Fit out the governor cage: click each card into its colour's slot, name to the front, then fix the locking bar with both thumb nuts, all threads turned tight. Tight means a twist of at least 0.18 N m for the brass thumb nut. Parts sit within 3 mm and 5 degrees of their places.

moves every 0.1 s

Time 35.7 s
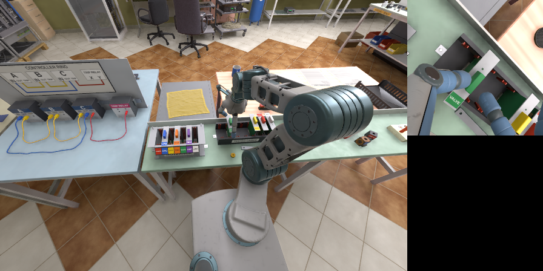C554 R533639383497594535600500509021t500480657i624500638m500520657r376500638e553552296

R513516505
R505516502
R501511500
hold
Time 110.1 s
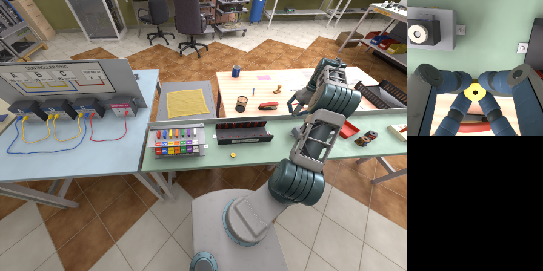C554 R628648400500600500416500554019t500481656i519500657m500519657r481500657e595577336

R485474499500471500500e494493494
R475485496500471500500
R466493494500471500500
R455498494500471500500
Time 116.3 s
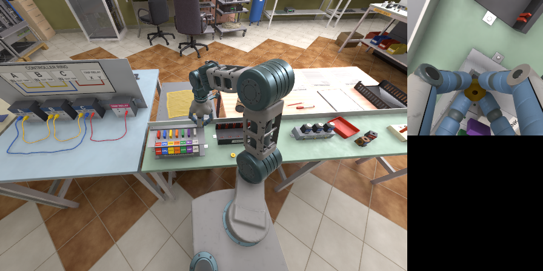C554 R494649376500600500477500403019t500481656i519500657m500519657r481500657e534555323

R500502500500557500500
R500502500500558500500
R500502500499558500500
R500502500499557500500
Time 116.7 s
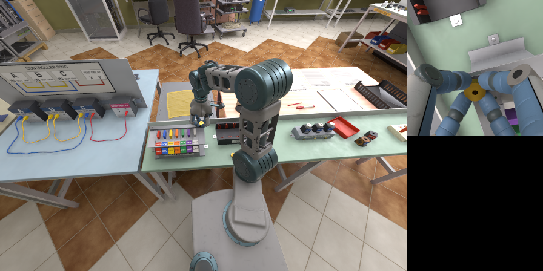C554 R494649376500600500412500452019t500481656i519500657m500519657r481500657e532554322

R500502500500557500500
R500502500500557500500i474500484
R500502500500557500500
R500502500499557500500
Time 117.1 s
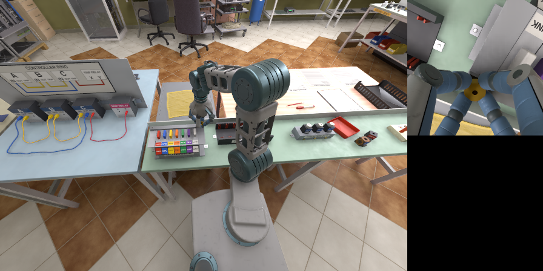C554 R494649376500600501405500533019t500481656i519500657m500519657r481500657e530554321

R500502500499557500500
R500502500500557500500
R500502500500557500500
R501501500500558500500
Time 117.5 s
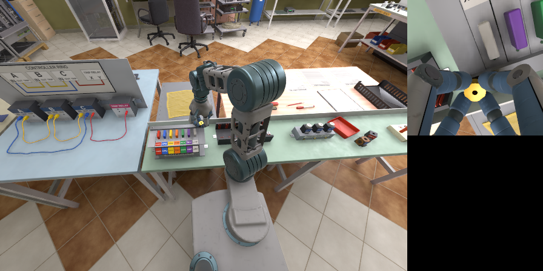C554 R494649376500600501461499592019t500481656i519500657m500519657r481500657e527553320

R501501500499558500500
R500502500499557500500
R500502500500557500500
R500501500500557500500
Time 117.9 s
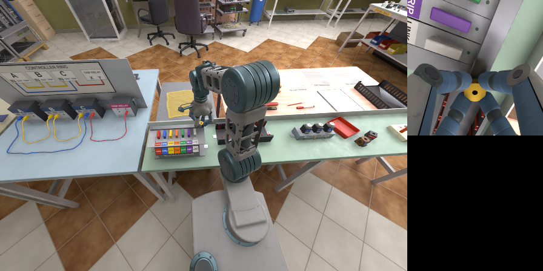C554 R494649376500600500543500591019t500481656i519500657m500519657r481500657e523553318

R500501500500557500500
R500501500500557500500
R500501500500557500500
R500501500500557500500
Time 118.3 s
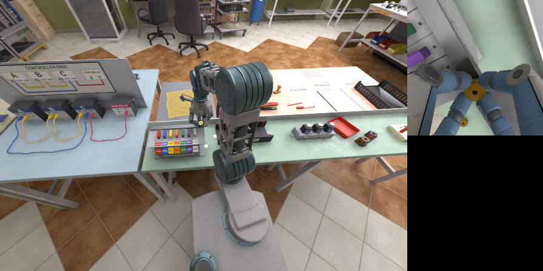C554 R494649376500600500596500529019t500481656i519500657m500519657r481500657e519553316

R500501500500557500500
R500501500500558500500
R500501500500558500500
R500501500500553500500t500510495i480499489m500480489r520499489
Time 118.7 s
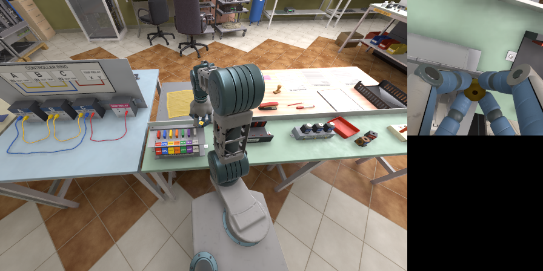C554 R494649376500600500586500449019t500481656i519500657m500519657r481500657e515553315

R500498500500531500500t500504499i493500497m500493497r507500497
R501495500500504500500t500499500i501500500m500501500r499500500
R501495500500475500500t500497500i503500500m500503500r497500500
R500496500500455500500t500496499i504500499m500504499r496500499
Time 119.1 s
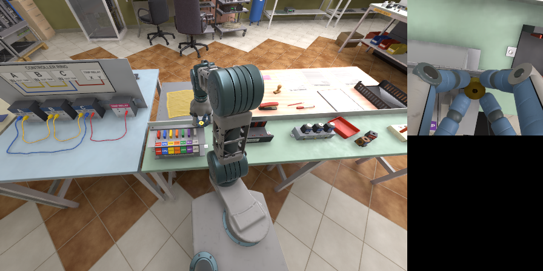C554 R495648376500600500590500456025t500478657i522500657m500522657r478500657e515553314

R500498500500446500500i503500499
R500500500500444500500
R501501500500444500500t500498500i502500500m500502500r498500500
R501500500500445500500t500498501i502500501m500502501r498500501
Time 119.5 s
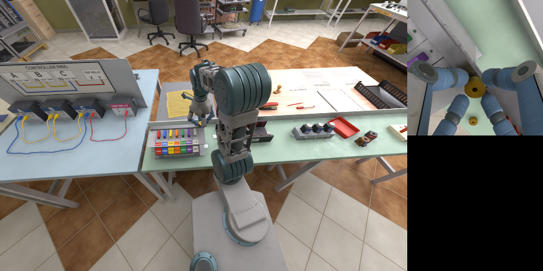C554 R495648376500600500593500536030t500475656i525500657m500524656r475500656e518553315

R500500500500445500500i502500501m500502501r498500501
R499500500500444500500t500499501m500502501
R500500500500444500500
R500500501499445500500i501500500
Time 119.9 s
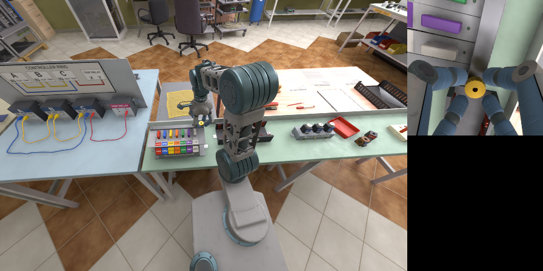C554 R495648376500600501537499593033t500474657i526500657m500526657r474500657e522553317

R500500500499445500500
R500500500500444500500
R501500500500444500500
R500500500500444500500
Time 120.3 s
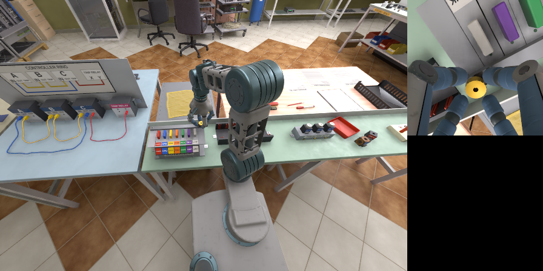C554 R495648376500600500457500590034t500474657i527500657m500526657r474500657e525553318

R500500500500445500500
R500500500500445500500
R500500500499444500500
R500500500499444500500
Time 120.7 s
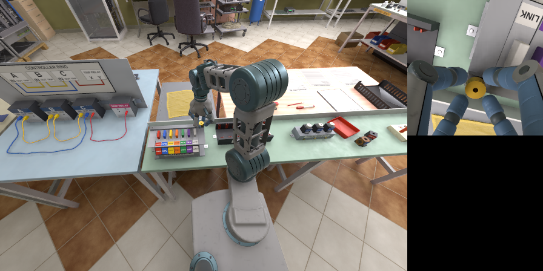C554 R494648376500600500404500529034t500474657i527500657m500526657r474500657e528553320

R500500500500445500500
R501500500500445500500
R500500500500444500500
R500500500500444500500
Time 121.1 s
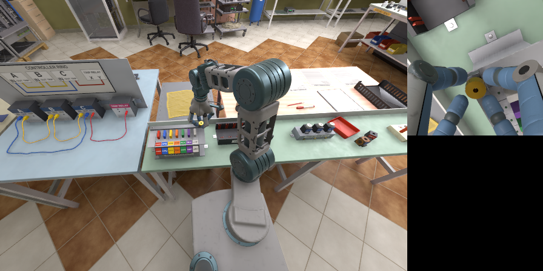C554 R494648376500600500414500449034t500474657i527500657m500526657r474500657e531554321

R500500500500445500500
R500499500500445500500
R500500500500444500500
R500500500500444500500
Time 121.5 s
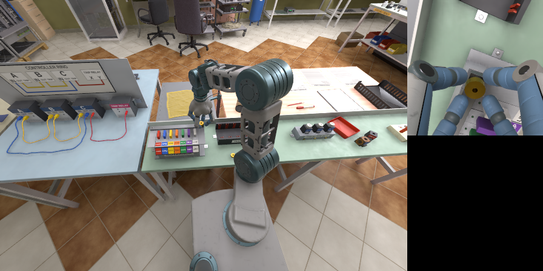C554 R495648376501600500479500402034t500474657i527500657m500526657r474500657e533555322

R500500500500445500500
R500500500500448501500t500505500i495500500m500495500r505500500
R500500500500465501500
R501500500500485500500t500505500m500495500
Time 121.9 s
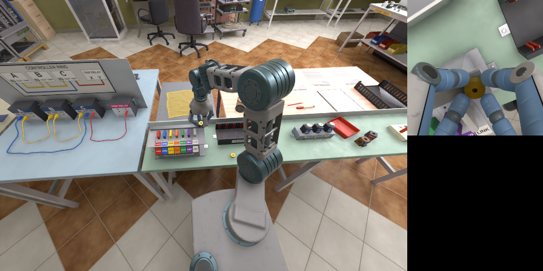C554 R494648376500600500540500408026t500478658i523500657m500523657r477500657e534555323

R500501500500496500500t500505500i495500500m500495500r505500500
Rt500501500i495500500m500495500r500500499
Rt500501499i499500499m500498499r501500499
Rt500508496i490500495m500489494r511500495
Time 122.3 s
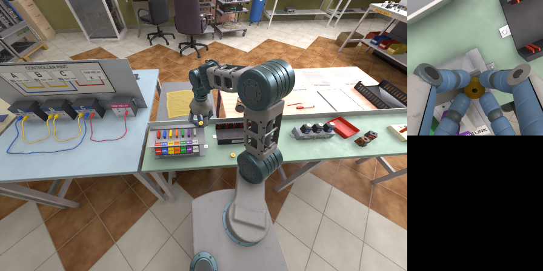C554 R494648376500600500541500409023t500479658i521500658m500521658r478500657e534555323

R500501500500504500500t500515492i481500489m500480488r522500489
R500500500500523500500t500514493m500480489r520500490
R500500500500544500500t500512494i483500491m500482491r518500491
R500499500500554500500t500513494i482500491m500480490r520500490
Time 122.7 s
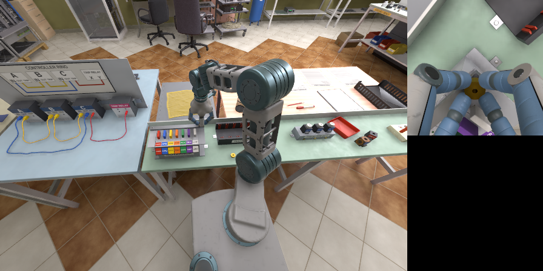C554 R495649376500600500499500400021t500480657i519500656m500520657r480500657e534555323

R500499500500556500500t500515493i479500489m500478488r522500488
R500499500500557500500t500516492i477500487m500475486r525500486
R500499500500557499500t500517491i476500486m500474485r526500485
R500499500500557499500
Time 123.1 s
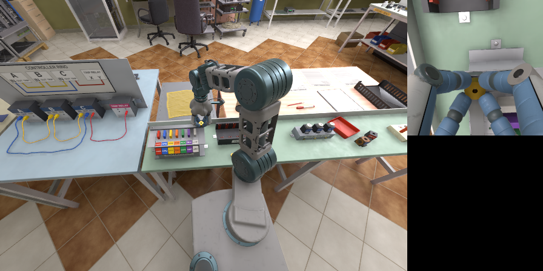C554 R495649376500600500425500434020t500481657i519500656m500520657r480500657e532554322

R500499500500556500500
R500499500500556500500
R500499501500557500500
R500499501500557500500
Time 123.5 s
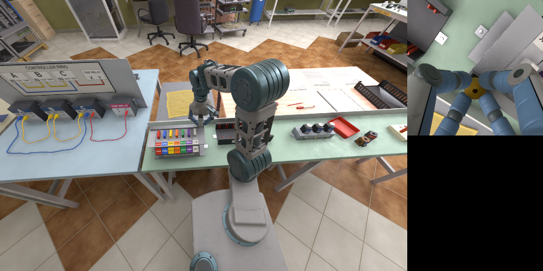C554 R495649376500600500401500512020t500481657i519500656m500520657r480500657e529554321

R500499501500556500500
R500499501500556500500
R500499501500557500500e496500498
R501499501500557500500
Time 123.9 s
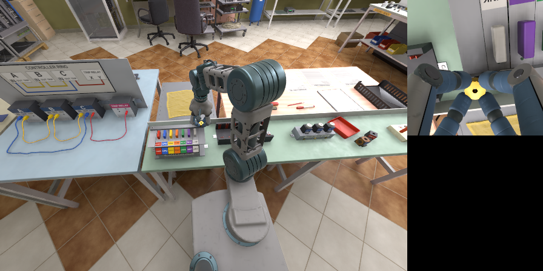C554 R494648376500600500442500582020t500481657i519500656m500520657r480500657e527553319

R501499501500556500500
R501499500500556500500
R501499500500557500500
R501499501500557500500
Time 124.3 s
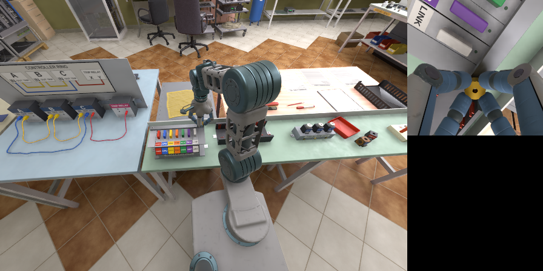C554 R494648376500600500522500598020t500481657i519500656m500520657r480500657e524553318

R501499500500556500500
R501499500500556500500
R501499500500557500500
R501499500500557500500
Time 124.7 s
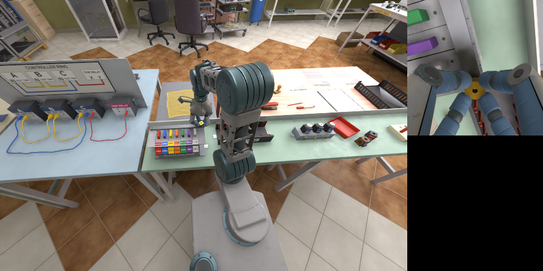C554 R494649376500600500587500549020t500481657i519500656m500520657r480500657e520553316

R501499500500556500500
R501499500500556500500
R501499500500556500500
R501499500500556500500
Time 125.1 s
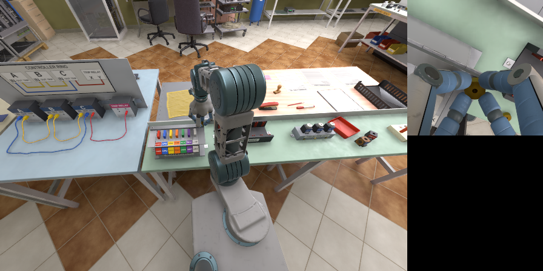C554 R495649376500600500595500468020t500481657i519500656m500520657r480500657e516553315

R501499500500552499500t500513494i481500490m500480489r519500490
R500499500500531499500t500504498i494500497m500493497r507500497
R500499500500504500500t500499500i501500500m500501500r499500500
R500499500500475500500t500497500i503500500m500503500r497500500
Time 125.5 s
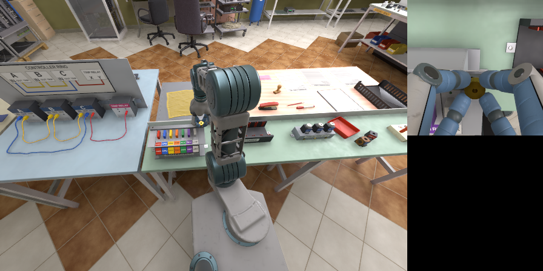C554 R494648376500600500581500442024t500479657i521500657m500521657r478500657e513553314

R500499500501454500500t500496500i504500500m500504500r496500500
R500500500500446500500e513499503
R501500499500445500500i503500500m500503500
R501500500500444500500t500498500i502500500r498500500
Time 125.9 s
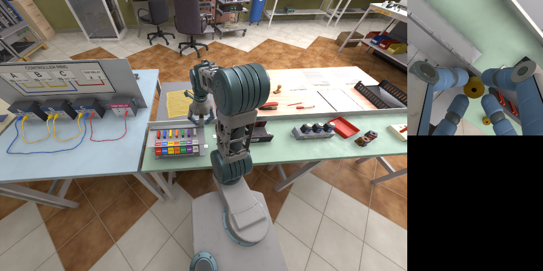C554 R495648376500600500599500516031t500475657i524500657m500525657r475500657e518553315

R500500500500444500500i502500500m500502500
R500500500499445500500
R500500500499445500500t500499500
R500500500500445500500
